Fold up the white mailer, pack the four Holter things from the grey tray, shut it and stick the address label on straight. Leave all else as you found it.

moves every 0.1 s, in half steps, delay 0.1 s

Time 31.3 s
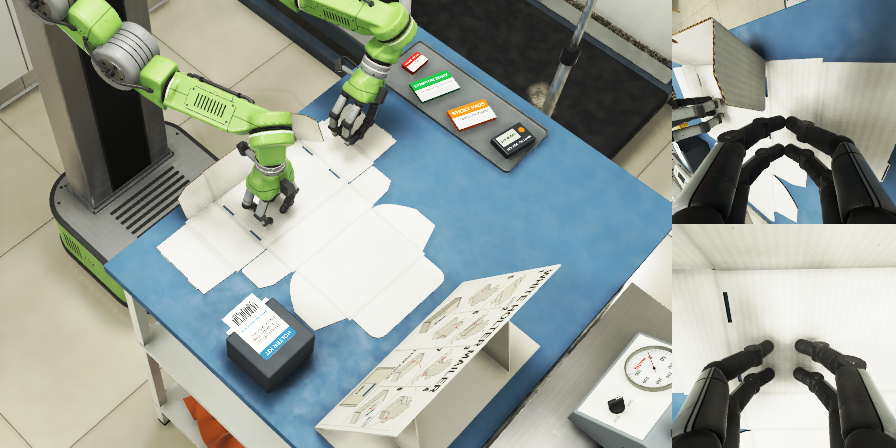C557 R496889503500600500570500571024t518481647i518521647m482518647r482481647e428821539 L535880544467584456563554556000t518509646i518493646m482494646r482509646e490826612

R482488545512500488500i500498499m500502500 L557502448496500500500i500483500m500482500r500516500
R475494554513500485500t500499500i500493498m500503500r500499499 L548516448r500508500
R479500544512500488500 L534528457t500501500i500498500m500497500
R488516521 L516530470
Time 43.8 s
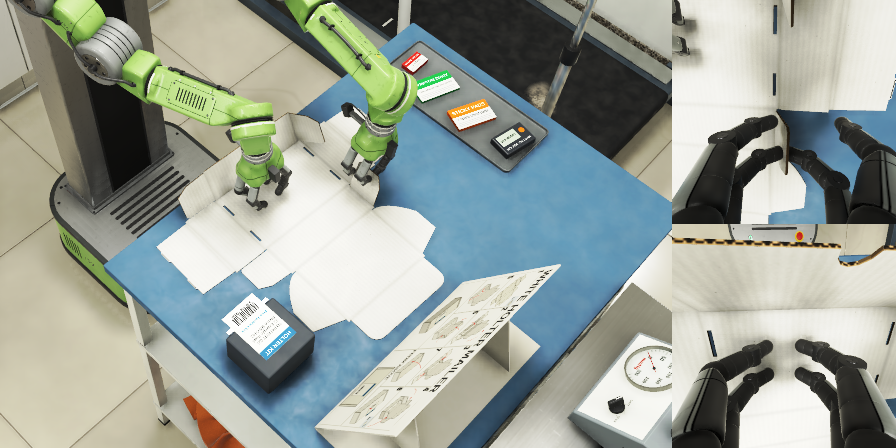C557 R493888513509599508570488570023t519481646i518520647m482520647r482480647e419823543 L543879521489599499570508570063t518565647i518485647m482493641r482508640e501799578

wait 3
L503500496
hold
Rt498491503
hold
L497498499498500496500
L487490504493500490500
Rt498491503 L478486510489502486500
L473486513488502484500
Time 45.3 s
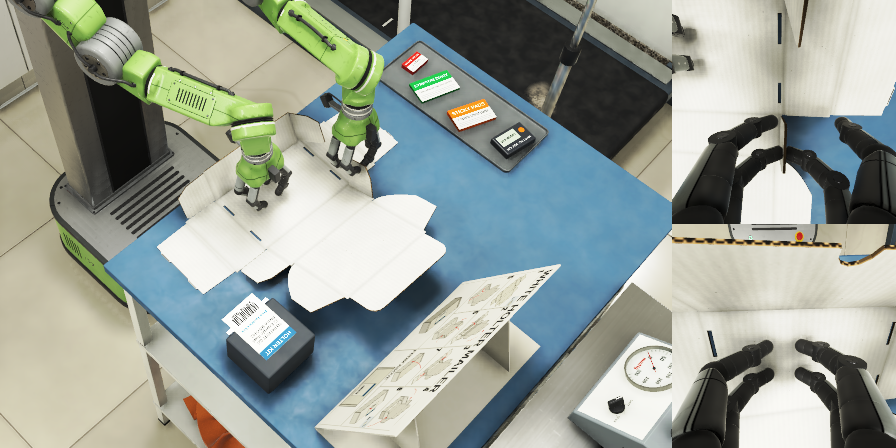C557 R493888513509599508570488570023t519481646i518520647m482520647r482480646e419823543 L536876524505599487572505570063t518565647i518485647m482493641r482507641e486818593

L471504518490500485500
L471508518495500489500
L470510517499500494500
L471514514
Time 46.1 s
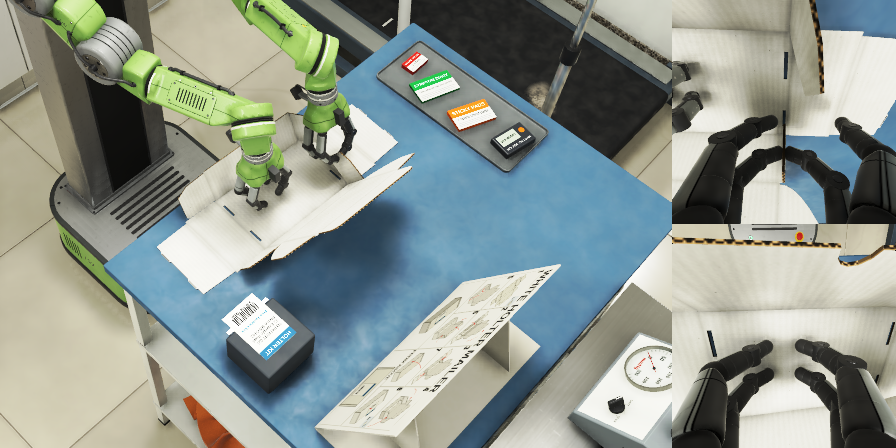C557 R493888513509599508570488570023t518481646i518520647m482520647r482480646e420823543 L526878531517597483571500570063t518565647i518485647m482493641r482507640e474827605

L487532511512500512500
L493540508512500510500
L495544504509500509500
L498548501509500509500
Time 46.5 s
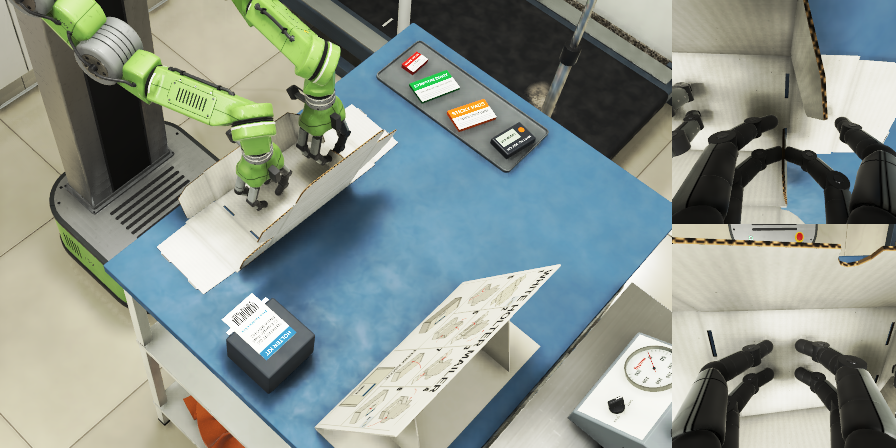C557 R493888513509599508570488571023t518481646i518520647m482520647r482480646e420823543 L523881534511599490571500570063t518565647i518485647m482494640r482507639e475826604

L500550500509500509500
Rt498492503 L501550497509500509500
L503542496508500507500
hold
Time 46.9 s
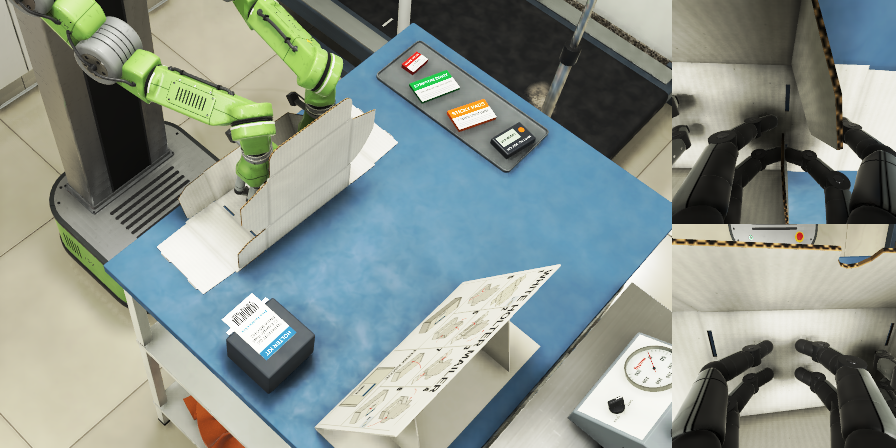C557 R493888513509599508570488571023t518481646i518520647m482520647r482480647e420823543 L522888534506600494571500570063t518565647i518485647m482494639r482507639e476825602

L499528503503500501500
Rt499492503r500486504 L499526503496502495500
L497524504490502489500
L497524504487500486500
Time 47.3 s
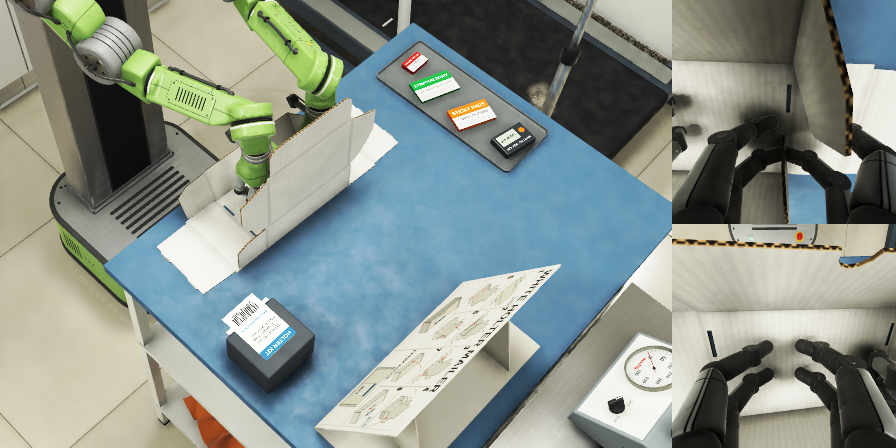C557 R493888513509599508570488571023t518481646i518520647m482520647r482480647e420823543 L521888534507599492571500570062t518565647i518486646m482494639r482508639e475826603

L500524504490500489500i500498502
Lt500502500
Lt500505499i500498503
Lt501508499
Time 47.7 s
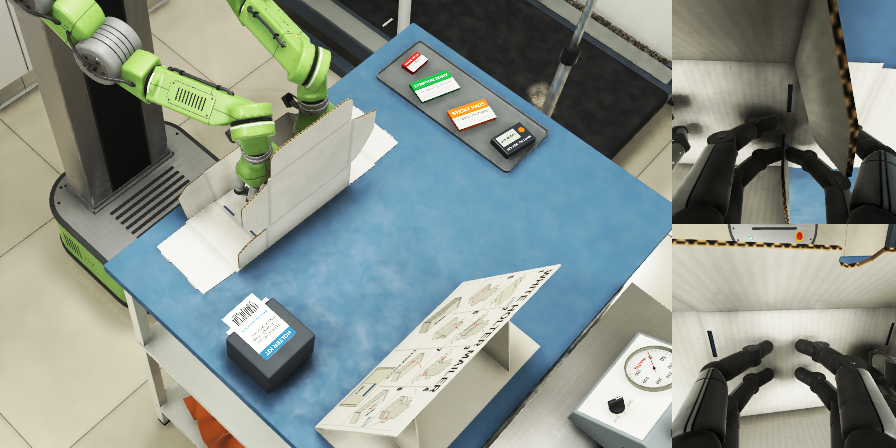C557 R493888513509599508570488571023t518481646i518520647m482520647r482480647e420823543 L521888534515598484571501570062t518565647i518487645m482494640r482508640e471829608

Lt501509498i500499503
R494524501t500502502i500495500m500495500r500501502 L502524504
R491498495t500504501r500504501
R481480480505502497500t500505500i500495500m500495500r500505500
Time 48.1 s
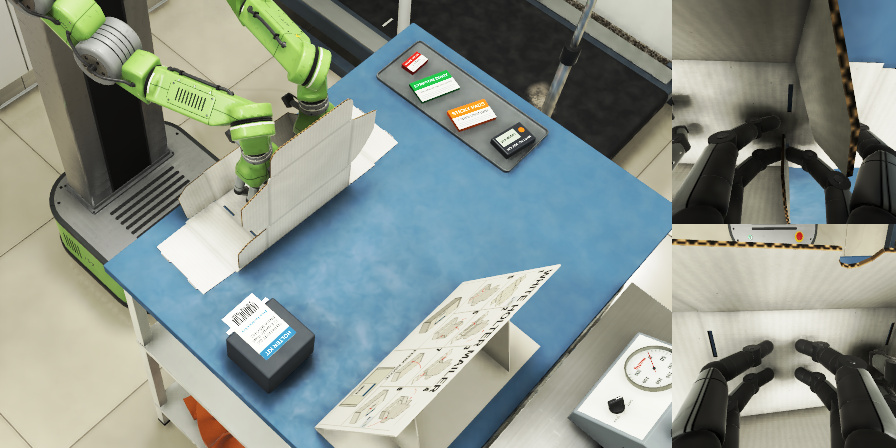C557 R493888513509599508570488571022t518482646i518520647m482519647r482481647e420823543 L521888534514598484571501570070t519575645i518488645m482494640r482508640e471829608

R466470458505502493500t500507499i500495500m500495500r500506499
R446476439509500491500i500495500m500495500r500507499e468506484
R428492424511500490500t500505500i500495500m500495500r500506500e464508477
R419500415513500489500t500504500i500495500m500495500r500505500e465506473
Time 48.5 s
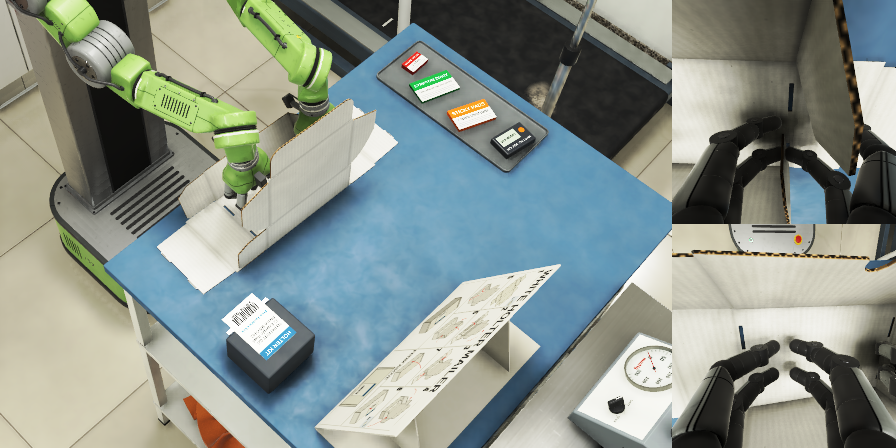C557 R486884506513598512570482569008t518489646i518513647m482513647r482487647e415823542 L521888534514598485571501570070t519575645i518489644m482494640r482508640e471829608

R416502419512498488500t500504500i500495500m500495500r500505500e468502471
R409506431514492487500t500504500i500495500m500495500r500506500e466502472
R398508445516486488500t501500500i500499499m500499499r500501499e465500475
R398508474516482488500t500510495i500484492m500485492r500515492e466502485
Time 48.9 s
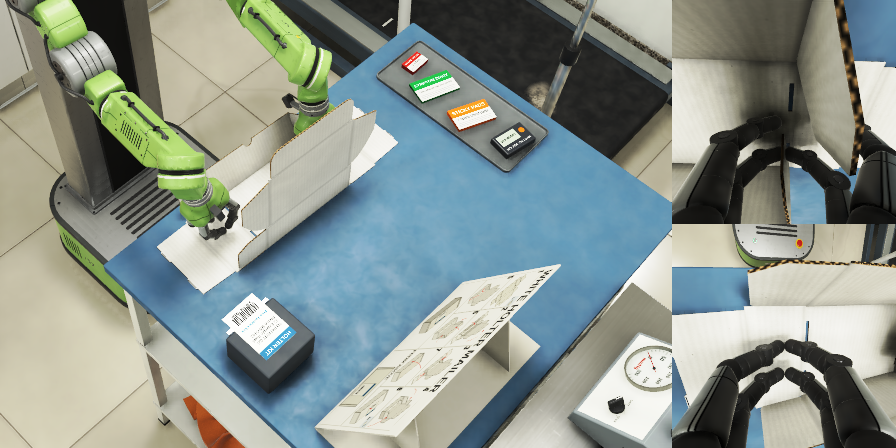C557 R468884489521595522566470569000t518494647i518508647m482508647r482493647e408824536 L521888534514598485571501570070t519575645i518489644m482494640r482508640e471829608

R406506508513478494500t500520489i500471483m500471483r500528483e466506508
R418508542508474498500t500522487i500469481m500469481r500531481
R429508568505472502500t500514493i500479489m500479489r500521489
R450508580502472504500t500507496i500489495m500489495r500511495
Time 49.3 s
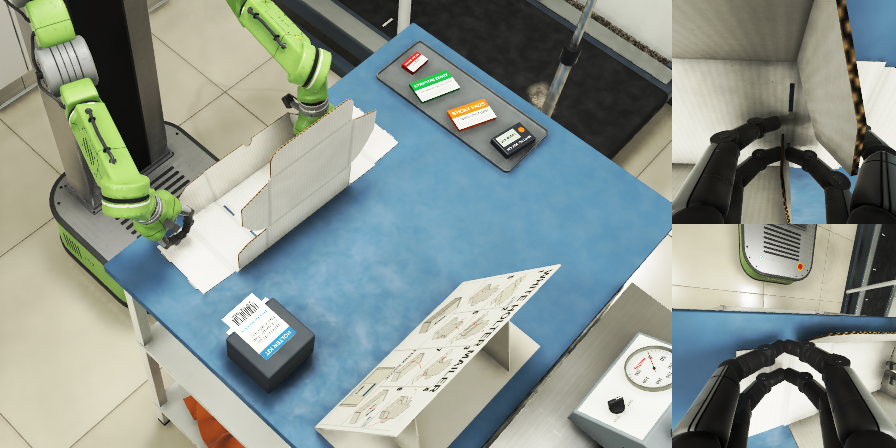C557 R448885489523591534553459574000t518496646i518506645m482505645r482495645e400825537 L521888534514598485571501570069t519575645i518490644m482494640r482508640e471829608

R481506576497470504500t500501499i500498499m500498499r500502499
R515506557490468503500t500500499m500498499
R543506534483468497500i500498499
R559504507477470489500
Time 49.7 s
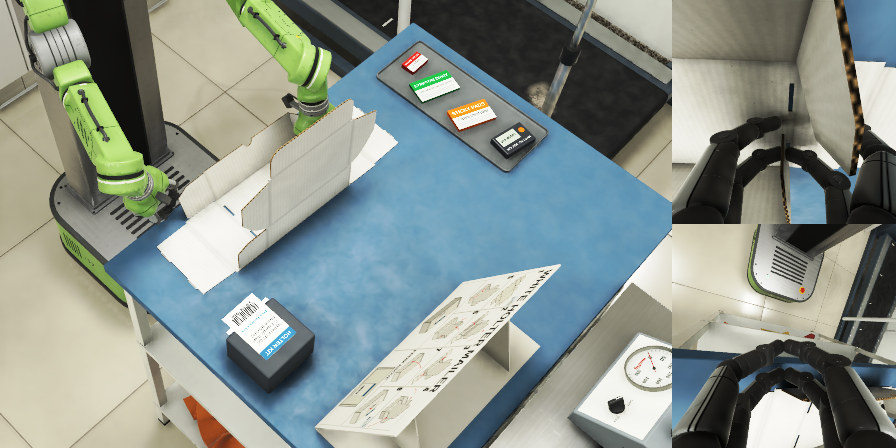C557 R442886503515592535537462585000t518494646i518507646m482507646r482494646e396827548 L521888534514598485571501570070t519575645i518489645m482494640r482508640e471829608

R559502476471472481500m500497498r500503498
R553498454471476476500
R551498444475482476500
R548498448487498482500m500497499
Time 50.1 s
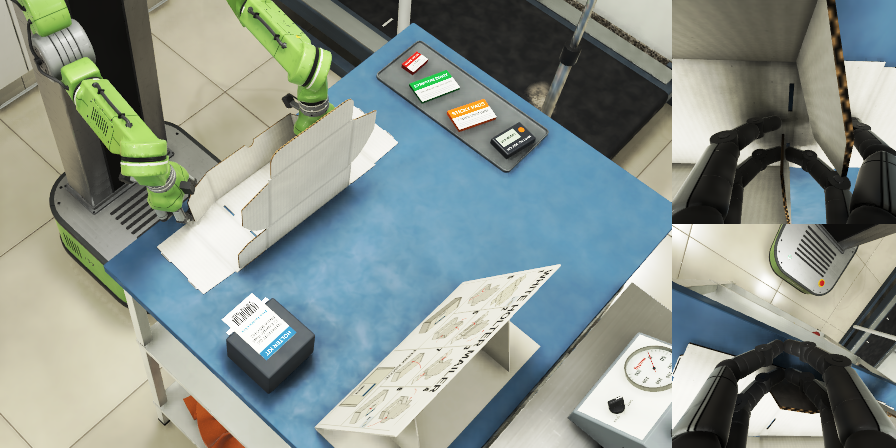C557 R454887500520596521515476596000t518493646i518507646m482507646r482494646e397830549 L521888534514598485571501570070t519575645i518489645m482494640r482508640e471829608

R547498459500518487500
R544498476515534490500
R542500495526544494500
R547500510533548495500i500497499
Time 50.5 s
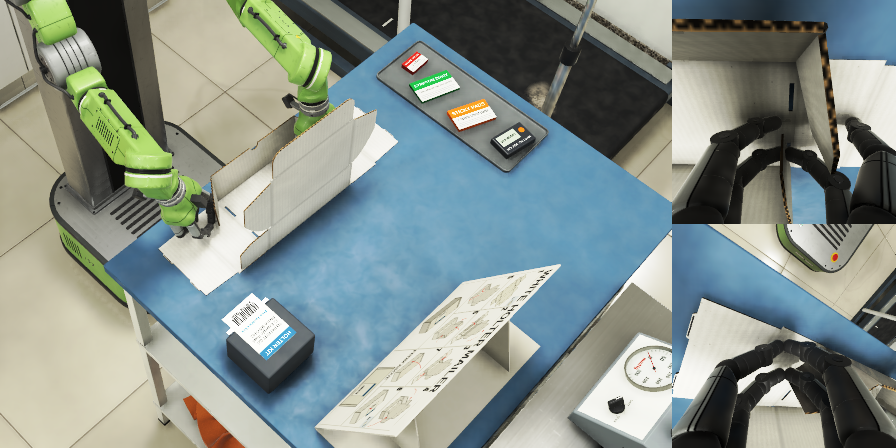C557 R463886491531593518521475595000t518493646i518507646m482507646r482494645e400829543 L521888534514598485571501570069t519575645i518490644m482494640r482508640e471829608

R554500520537550498500
R559500529531546500500t500503499r500503499
R559502540525538506500
R553502550516524506500
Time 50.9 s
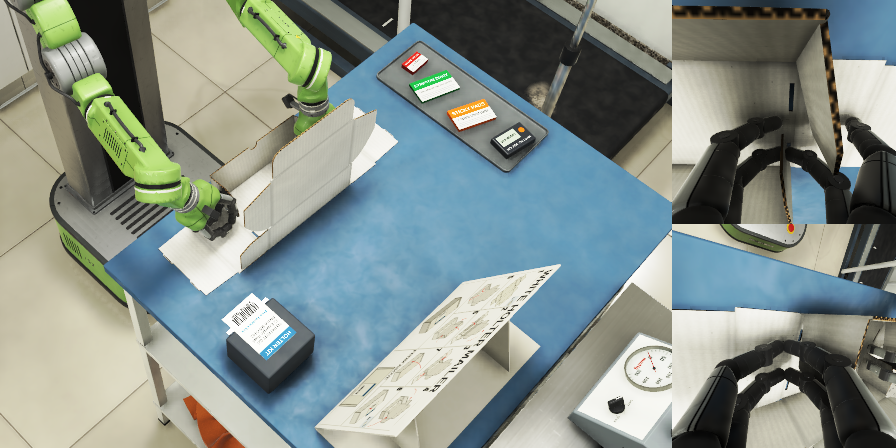C557 R474886495540587528549454574000t518493646i518507646m482507646r482494646e404828540 L521888534514598485571501570069t519575645i518490644m482494640r482508640e471829608

R540500559508512503500
R523500551
hold
R492498488
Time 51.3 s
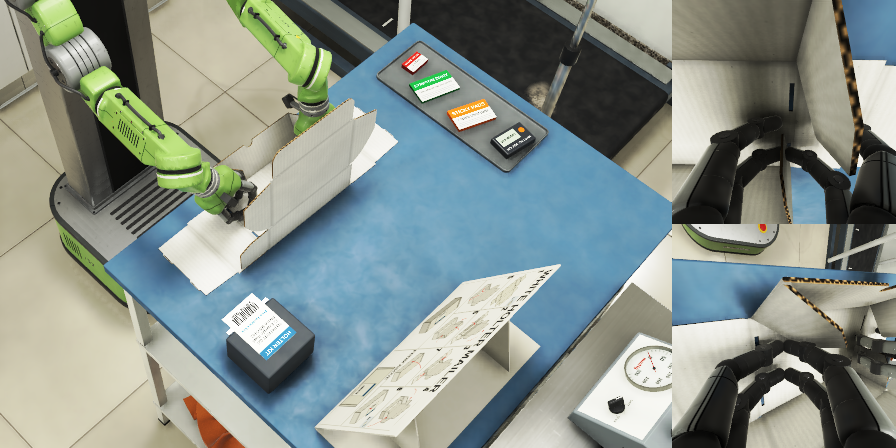C557 R482886505541587529559451564000t518493646i518506646m482507646r482494646e404828543 L521888534514598485571501570069t519575645i518490644m482494640r482508640e471829608

R470496452t500502499
R452494423502500499500
R446494406504500494500
R452494397504502494500
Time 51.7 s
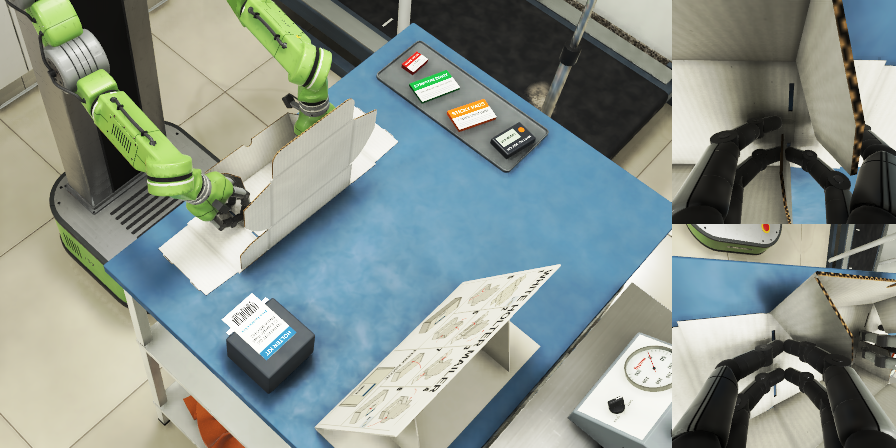C557 R477885498541586530558450564000t518493646i518506646m482507646r482494646e404827540 L521888534514598485571501570069t519575645i518490644m482494640r482508640e471829608

R467494391502508495500m500497499
R487494391498514496500
R506498393497522499500
R532500400499528503500
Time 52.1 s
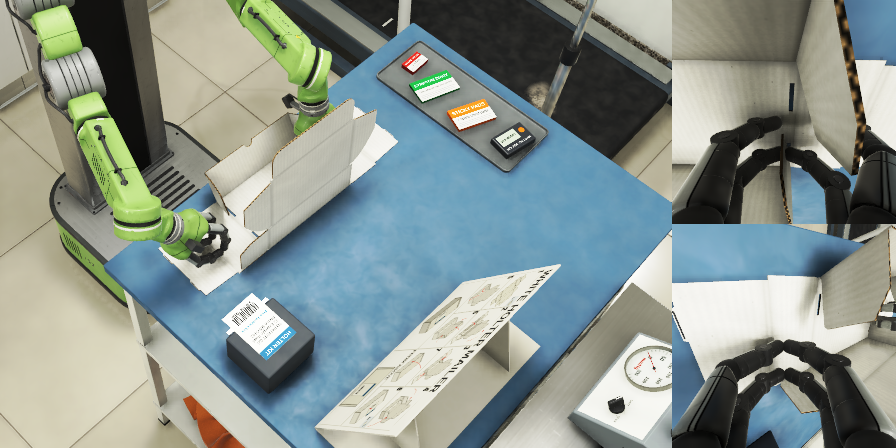C557 R470884476547583530559445560000t518493646i518506646m482507646r482494646e406823525 L521888534514598485571501570069t519575645i518490644m482494640r482508640e471829608

R562504417504534505500
R580510445508536507500r500504499
R584510477511536508500
R564508513509532509500t500503499m500496499
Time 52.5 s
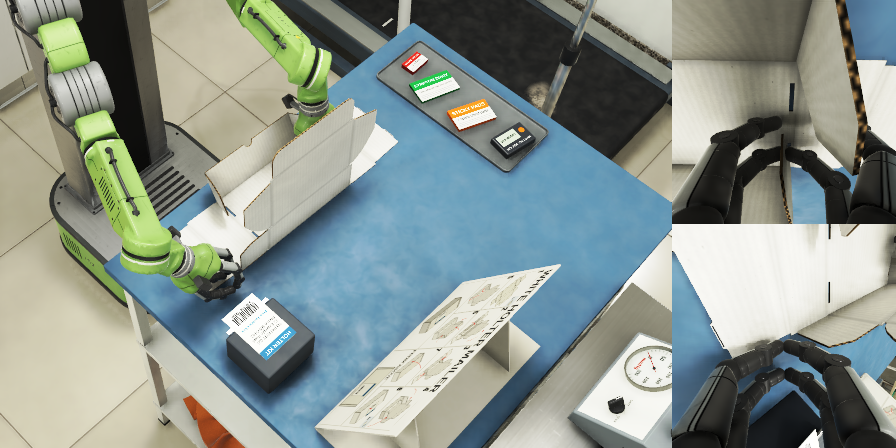C557 R480885458551583523571445544000t518493646i518506646m482507646r482494646e414814511 L521888534514598485571501570069t519575645i518490644m482494640r482508640e471829608

R534506543509524509500
R498506561513522509500
R468500562521528507500
R454498560517520503500e455544562
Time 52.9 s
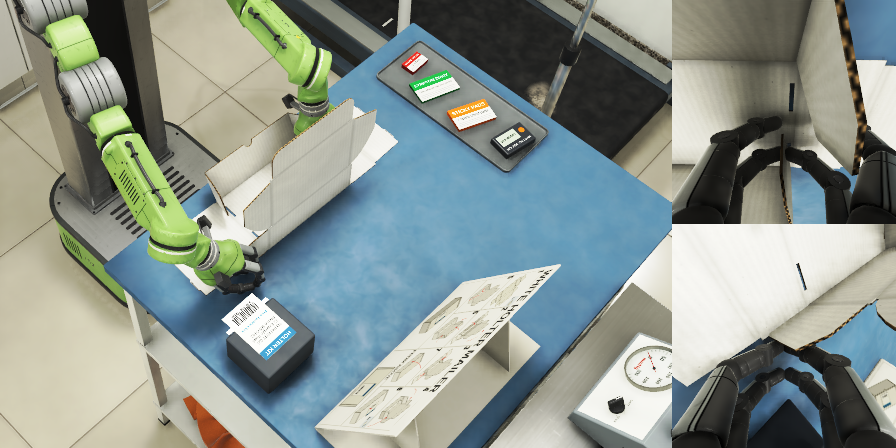C557 R487887464549585520581447525000t518494646i518507646m482507646r482494646e417816515 L521888534514598485571501570069t519575645i518490644m482494640r482508640e471829608

R457498559501492493500
R472498556484466486500
R490498547474452484500t500507497i500490495m500490495r500510495
R507498546468448484500t500516491i500477486m500477486r500523486
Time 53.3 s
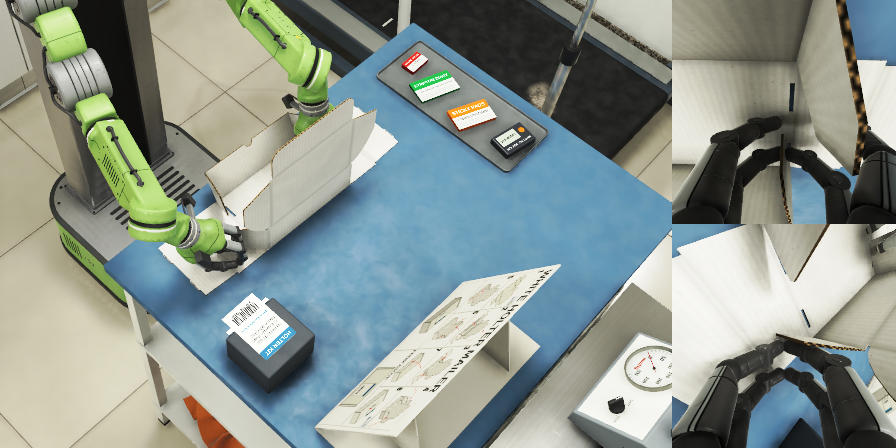C557 R478886475551583522579444525000t518494646i518507646m482507646r482494646e408824527 L521888534514598485571501570069t519575645i518490644m482494640r482508640e471829608

R521498552465448483500t500525485i500466476m500466476r500534476
R532500560471456485500t500525484i500466476m500466476r500534476
R544500563480468490500t500524485i500467477
R553500559488480494500i500466477m500467477
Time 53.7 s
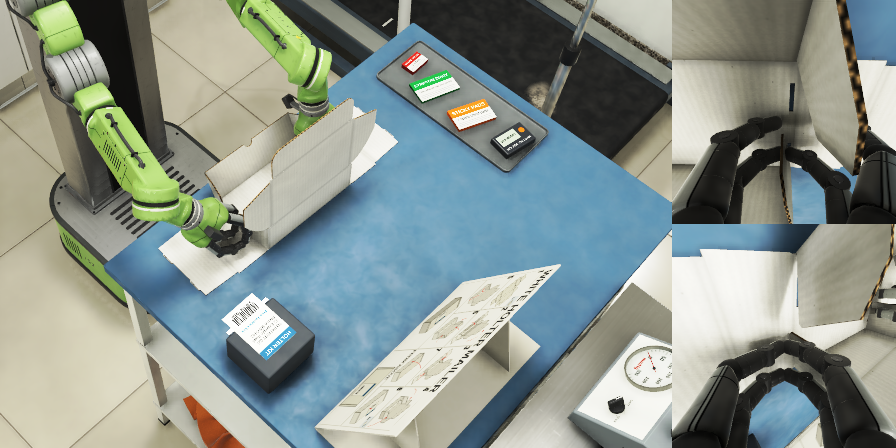C557 R481886486553582522558446562000t518496645i518505645m482505645r482495645e405827535 L521888534514598485571501570069t519575645i518490644m482494640r482508640e471829608

R558500550495492498500t500521487i500470480m500470480r500530480
R547500533t500514492i500478488m500479488r500522488
R526500516t500507496i500488494m500488494r500512494
R493498495t500500499i500498499m500499499r500502499
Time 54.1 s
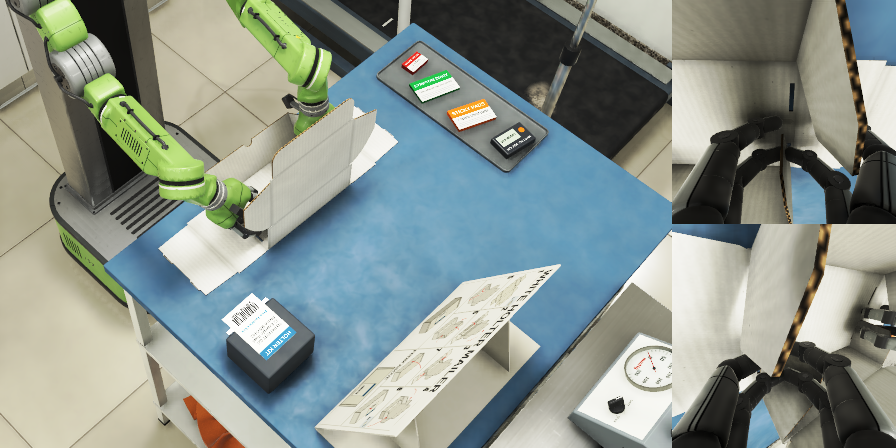C557 R491886496553582522551449569000t518496645i518505645m482505645r482495645e407828539 L521888534514598485571501570069t519575645i518490644m482494640r482508640e471829608

R457496470t500499499i500500499m500500499r500501499
R434486456501500502500i500500499r500501499
R427472455500500504500i500499500
R433454468496502511500
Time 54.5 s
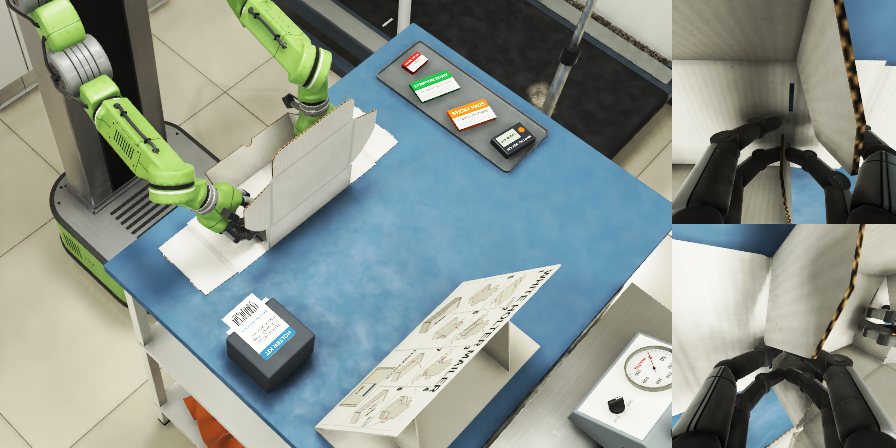C557 R485885491553582522551449569000t518493645i518507645m482507645r482494645e405828538 L521888534514598485571501570069t519575645i518490644m482494640r482508640e471829608

R444434485493504517500t500510495i500486493m500486493r500514492
R459424516491504522500t500519489i500473483m500473483r500527483
R477426549491504527500t500497502i500502502m500503502r500497502
R494442579492504529500i500504503m500505503r500496503
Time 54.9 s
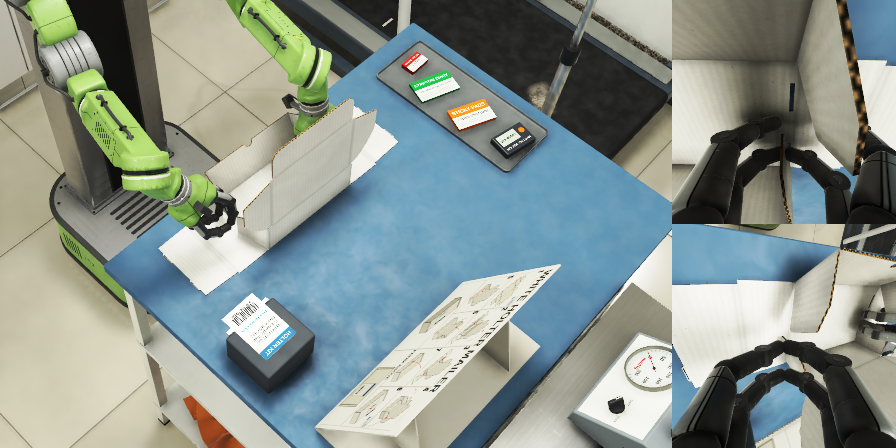C557 R472873487545588517557457570000t518495644i518505644m482505644r482495644e402826541 L521888534514598485571501570069t519575645i518490644m482494640r482508640e471829608

R504464600490504525500r500496502
R508484612490504520500t500500501i500501501m500501501r500498501e475506554 Le497502504
R510494617491502518500i500499500m500499500r500501500
R514502616t500503500i500498500m500498500
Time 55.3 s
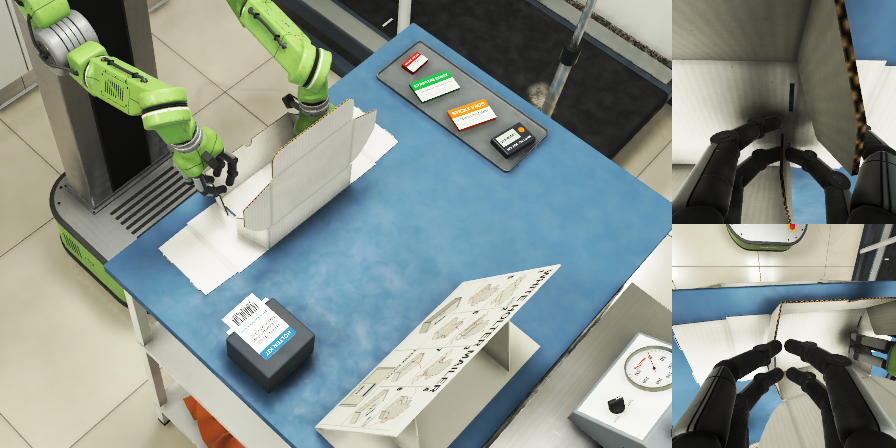C557 R471864506530595508565473571002t518491647i518509647m482510647r482491647e398825551 L521888534514598485571501570069t519575645i518490644m482494640r482508640e471829608

R516514610499500503500t500505497i500491496m500493496r500507496
R518522607502500495500t500515492i500477487m500479488r500521488
R521524603505498491500t500523485i500466476m500468478r500532478
R517520581505498493500t500517490i500474484m500476486r500524486
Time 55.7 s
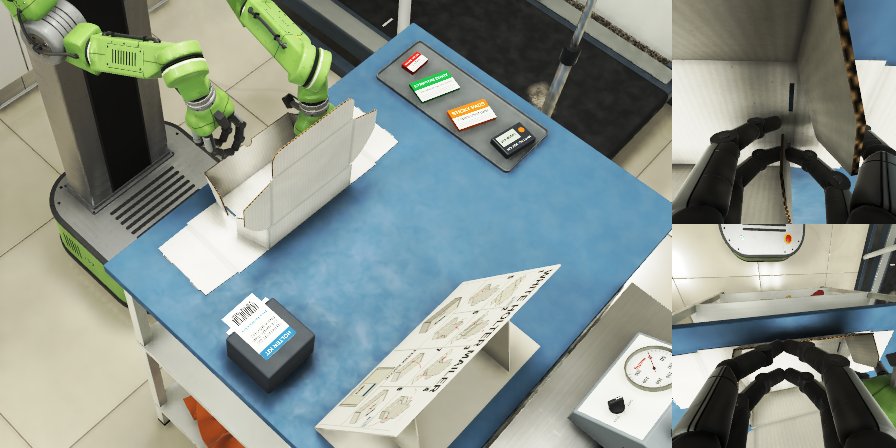C557 R474866528528596505567477571000t518494646i518505646m482506645r482495645e391826559 L521888534514598485571501570069t519575645i518490644m482494640r482508640e471829608

R509512542t500509494i500484491m500486492r500514492
R504504513t500502498i500494497m500496498r500503498
Rt500498500i500500499m500501500r500499500
Rr500499500
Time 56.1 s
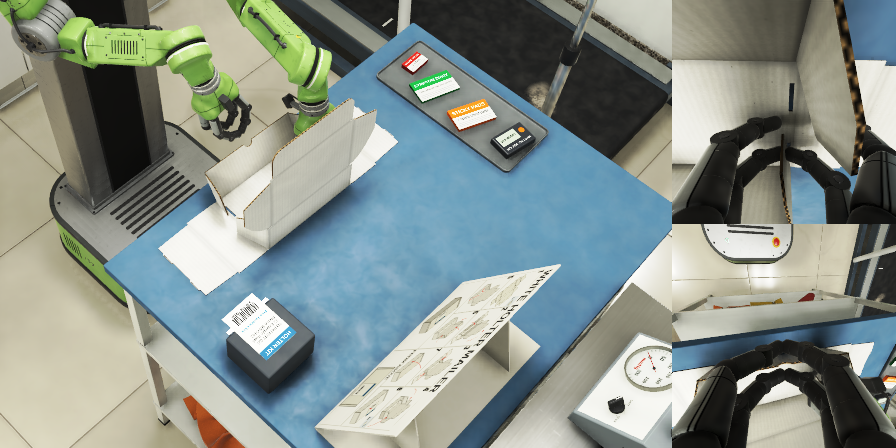C557 R476869539531595507565474571000t518493645i518504645m482506645r482495644e387827560 L521888534514598484571501570069t519575645i518490644m482494640r482508640e471829608

hold
Ri500499500
R504502498t500510495i500486493m500486493r500513493
R505504497t500519489i500473483m500474483r500526483
Rt500521487i500471479m500472480r500528480
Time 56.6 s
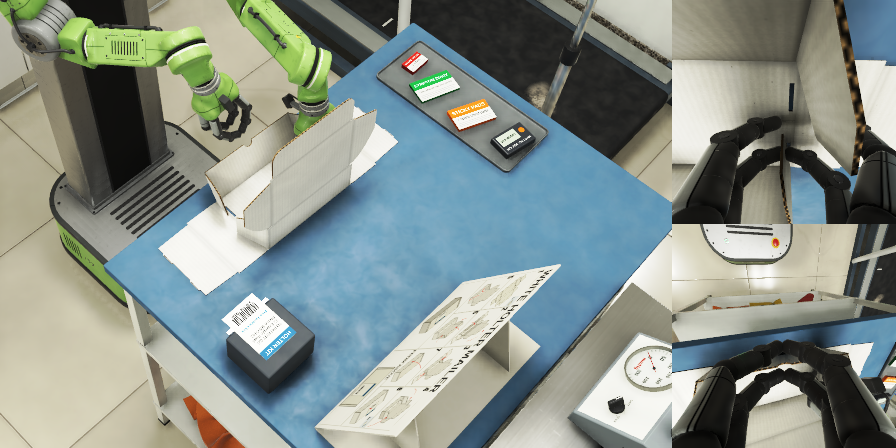C557 R476869538531595508565473571000t518493644i518505645m482506644r482494644e387827560 L521888534514598484571501570069t519575645i518490644m482494640r482508640e471829608

Rt500513493i500480488m500481489r500519489
Rt500506497i500490495m500491496r500509496
Rt500498500i500500501m500501501r500499501
Rt500497500i500502501m500503501r500497501
Ri500502501m500503501
hold
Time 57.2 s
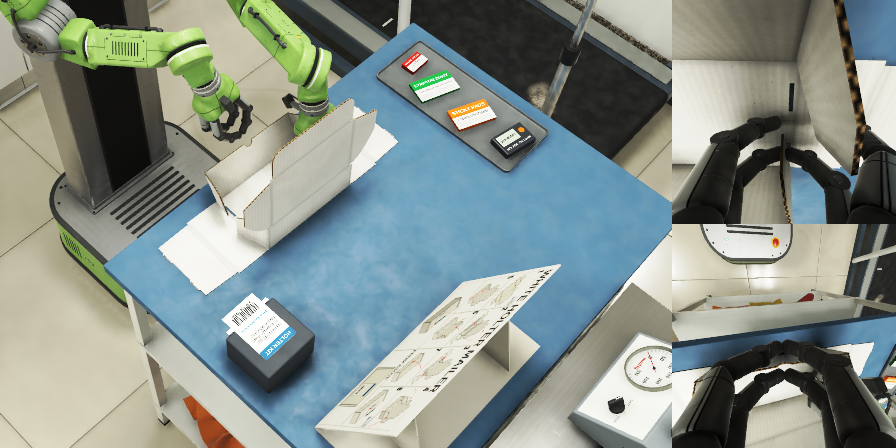C557 R476869538531595508565473571000t518491644i518505645m482507644r482493644e387827560 L521888534514598484571501570069t519575645i518490644m482494640r482508640e471829608

Rt500510496i500487493m500487494r500513494
Rt500520490i500473483m500473484r500526484
Rt500522487i500470478m500470479r500530480
Rt500514493i500479487m500479488r500520488
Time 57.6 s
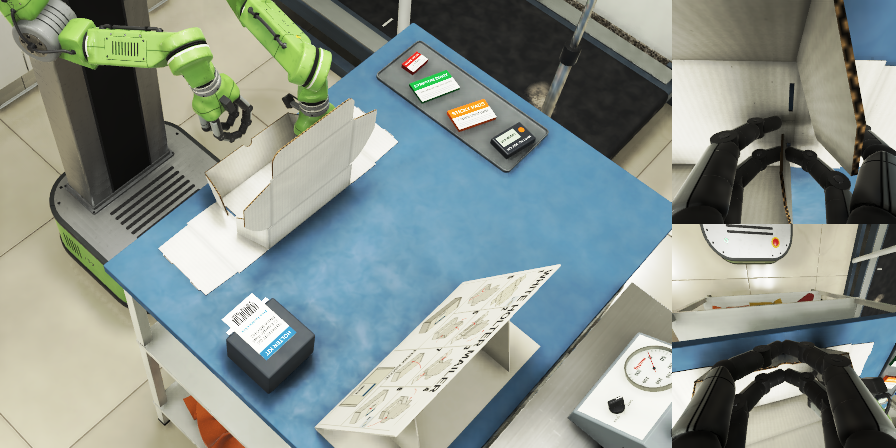C557 R476869538531595508565473571000t518494643i518504644m482505643r482495643e387827560 L521888534514598484571501570069t519575645i518490644m482494640r482508640e471829608

Rt500506497i500488494m500489495r500511495
Rt500499500i500498499m500499500r500501500
Rt500497501i500503501m500503501r500497502
Rt500497501m500503501r500497501
Rm500502500
Rt500508496i500488494m500488494r500511494
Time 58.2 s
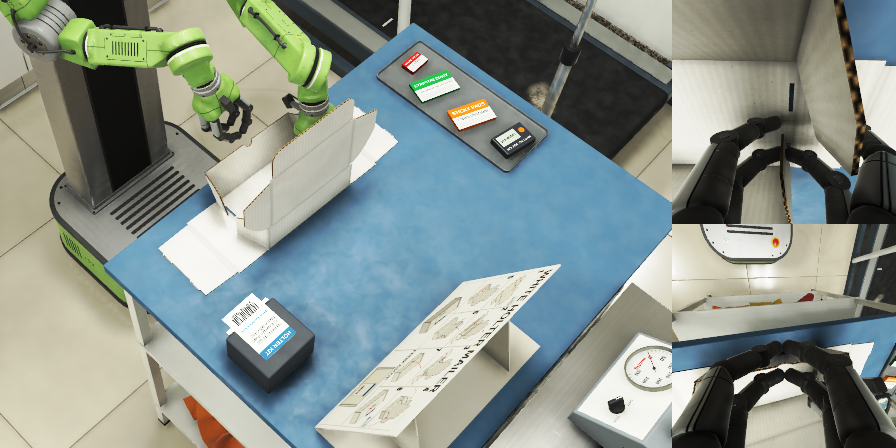C557 R476869538531595508565473571000t518491645i518507645m482508645r482492645e387827560 L521888534514598484571501570069t519575645i518490644m482494640r482508640e471829608

Rt501519490i500474484m500474485r500525485
Rt501523486i500469478m500469479r500531479
Rt500516491i500477485m500478486r500523486
Rt500509495i500486492m500487493r500514493
Rt500502499i500496498m500497498r500504498
Rt500497501i500503502m500504502r500497502
Rt500497501i500503502r500496502
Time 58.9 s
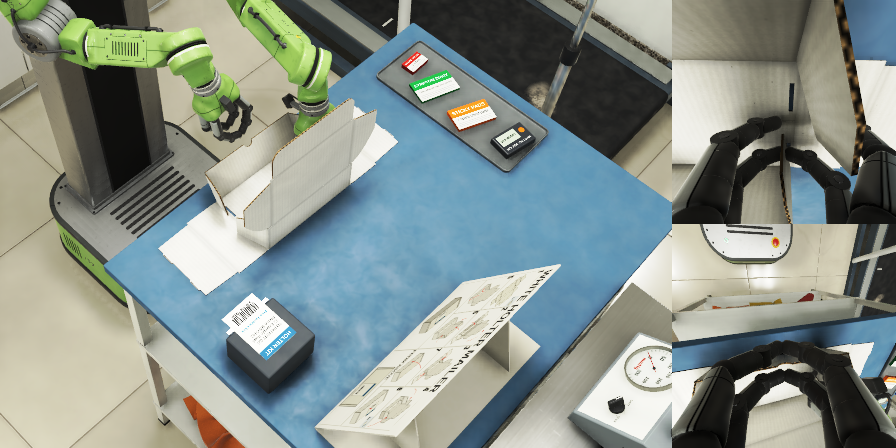C557 R476869538531595508565473571000t518493643i518504644m482506643r482495643e387827560 L521888534514598484571501570069t519575645i518490644m482494640r482508640e471829608

Rr500497501
Rt500506498i500491496m500491496r500508496
Rt500517492i500477486m500477487r500523487
Rt500523486i500469477m500469478r500531478
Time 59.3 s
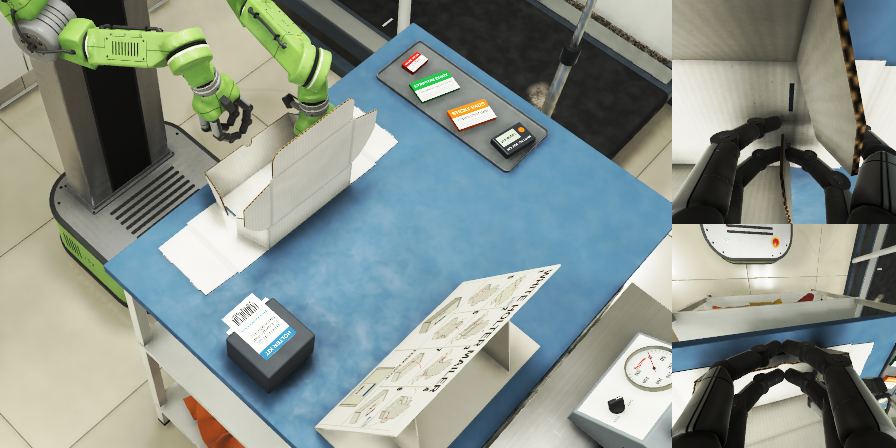C557 R476869538531595508565473571000t518492644i518504644m482506644r482494643e387827560 L521888534514598484571501570069t519575645i518490644m482494640r482508640e471829608

Rt500518489i500475483m500476484r500525484
Rt500510495i500484491m500485492r500515492
R505512506492500493500t500503498i500494497m500495498r500505498
R511530513481500483500t500496501i500503502m500504502r500496502
R513544518472500474500
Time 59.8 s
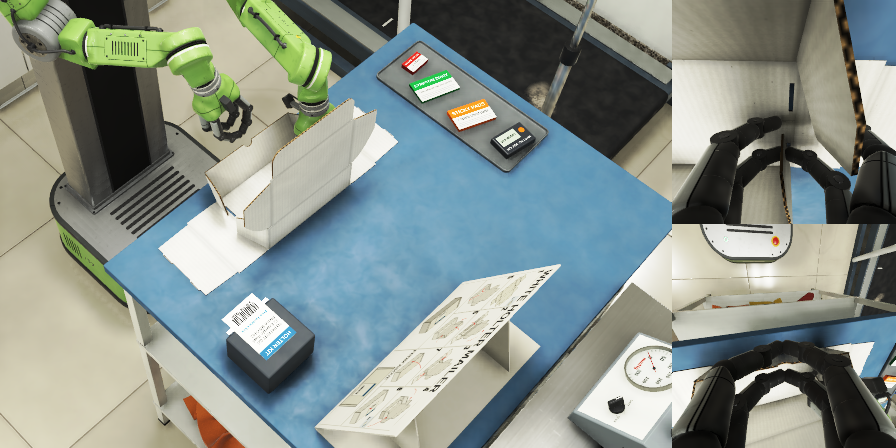C557 R476870539532594506565473571000t518493643i518504644m482506643r482495643e386827560 L521888534514598485571501570069t519575645i518490644m482494640r482508640e471829608

R514548520470500470500i500503501
R516544519471500472500t500505498i500493497m500493497r500507497
R516542514472498474500t500516493i500478487m500478488r500522488
R521524503479498479500t500524486i500468477m500468478r500532478 L499522507505498491500
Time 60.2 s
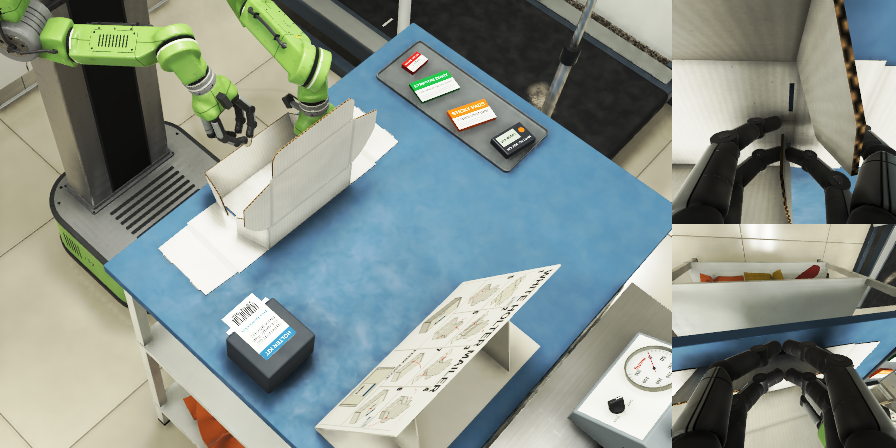C557 R479879542548587488561477576000t518491644i518506645m482508644r482493644e374830562 L521888534514598484571501570069t519575645i518490644m482494640r482508640e471829608

R527504487t500519490i500474483m500474484r500526484 L498520505508494480500
R531490476496500495500t500511494i500483490m500483491r500516491 L498520505508494480500
R529488473t500504498i500492496m500493497r500507497 L499520507506498488500
R522492481t500497501i500502501m500503501r500496502
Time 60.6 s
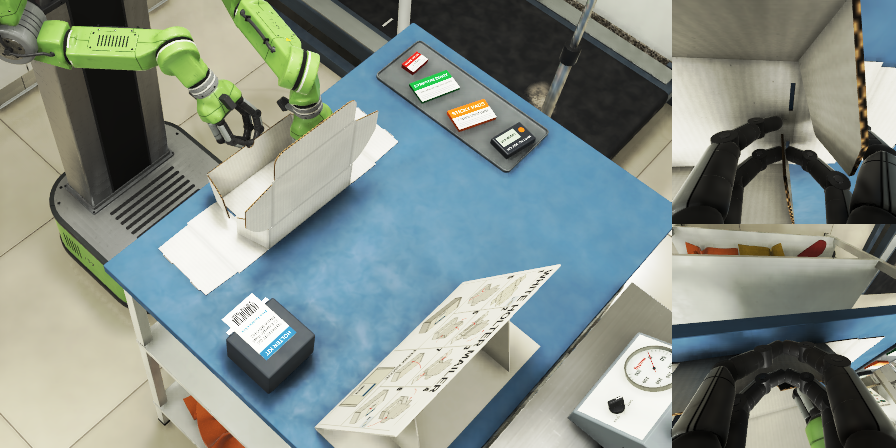C557 R484880540556580481558479579000t518494643i518504644m482505643r482495643e373831561 L521888533523597488569492572068t519575645i518491644m482494640r482508640e469829608

R513496489t500497501i500503501m500503501
R504498498i500502501
Rt500504498i500494497m500493497r500505498
Rt500515492i500479487m500479488r500519488
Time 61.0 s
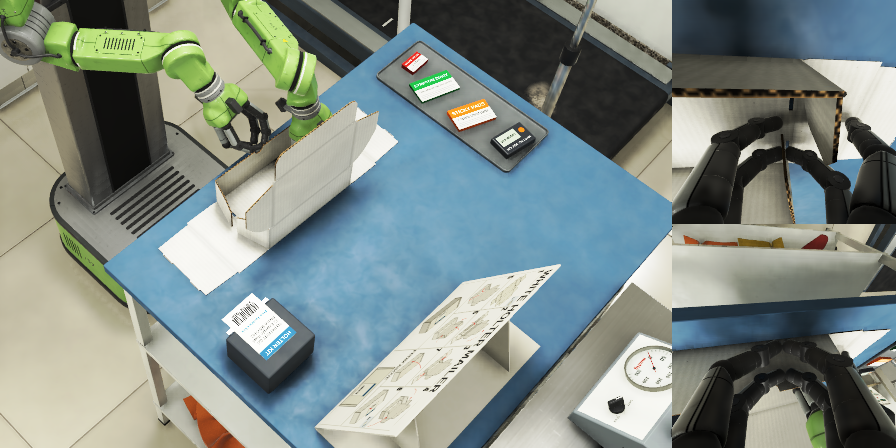C557 R487879537556580480558479579000t518491644i518507645m482509644r482494644e376831561 L521888533525596488568491572068t519575645i518491644m482494640r482508640e469829608

Rt500522486i500469477m500469478r500530478
Rt500517490i500476484m500476484r500524484
Rt500509495i500485492m500485492r500514492
Rt500502499i500495498m500495498r500504498
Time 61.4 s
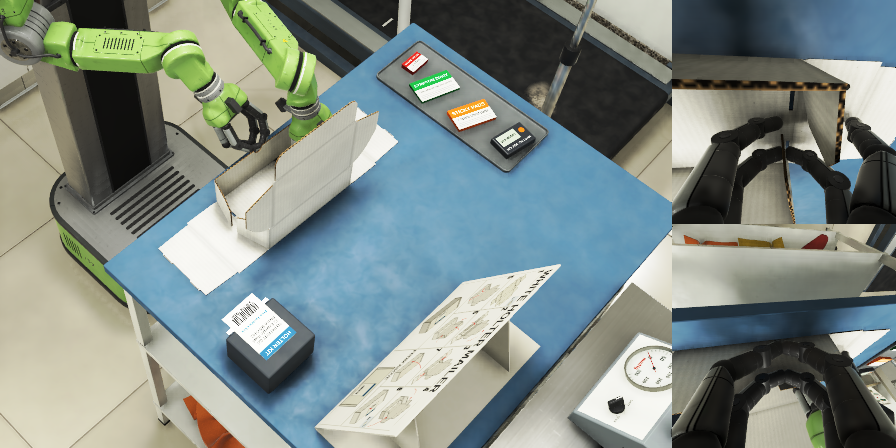C557 R487879537557580480558479579000t518493643i518504643m482506642r482495642e376831561 L521888533525596488568491572068t519575645i518491644m482494640r482508640e469829608

R503500501t500496501i500504502m500504502r500495502
Rt500496501i500504502m500504502r500495502
hold
Rt500507498i500490496m500490496r500508497
Rt500518492i500476486m500476486r500522488
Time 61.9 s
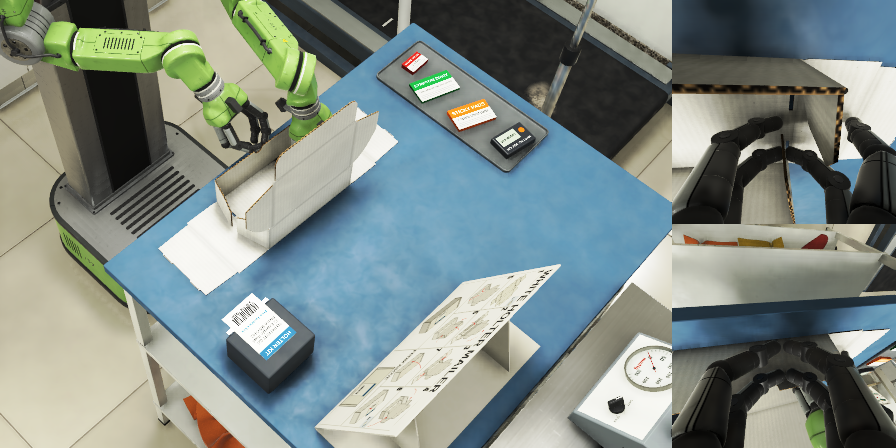C557 R487879537557580480558479579002t518489644i518507645m482509644r482493643e376831561 L521888533525596488568491572068t519575645i518491644m482494640r482508640e469829608

Rt500524487i500468478m500469479r500530480
Rt500517491i500476484m500477485r500522486
Rt500509495i500485491m500486492r500513493
Rt500502499i500494498m500495498r500503499
Rt500496501i500503502m500504502r500495503
Lt499485502i500505501
